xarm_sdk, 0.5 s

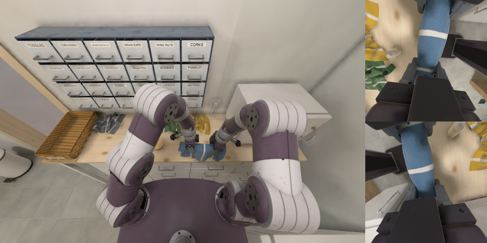R 338 -175 166, 2 18 -98, 99 -11 0, 43. L 349 -56 166, -3 -14 -99, -99 10 1, 45. Base. Head 0 52. Camera 17 -1 828, 62 0 -78, 0 -100 0
right.set_servo_cartesian([337.8, -174.9, 165.6, -179.7, -10.7, 83.5])
right.set_gripper_position(391)
left.set_servo_cartesian([348.6, -55.6, 166.2, 179.1, -8.2, -95.8])
left.set_gripper_position(408)
base.move(0.0, 0.0, 0.0)
head.move(0.0, 51.5)

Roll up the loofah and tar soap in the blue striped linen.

right.set_servo_cartesian([350.0, -256.3, 171.5, -179.7, -10.3, 76.9])
right.set_gripper_position(365)
left.set_servo_cartesian([373.8, -140.3, 171.2, 179.4, -8.9, -102.2])
left.set_gripper_position(375)
base.move(0.0, -0.2, 0.0)
head.move(0.1, 51.5)
